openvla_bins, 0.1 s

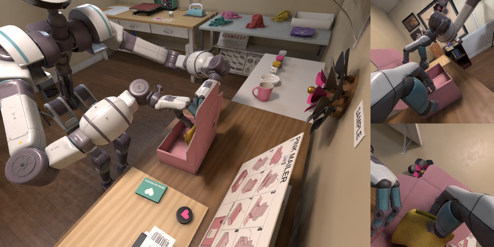R 41 2 800, 58 75 33, 69 -23 -68, 15, tips 21 39 153, 30 74 154, 6 75 153. L 71 -43 954, -11 92 38, 45 -30 85, 30, tips 21 -33 153, 30 -83 155, 6 -83 155. Base. Camera 698, -6 -74 -67

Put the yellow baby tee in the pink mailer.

124 131 134 132 123 133 1 128 128 128 128 128 128 128 128 128 128 128 128 128 128 128 64 128 128 128 128 128 128 128 128 128 128 128 128
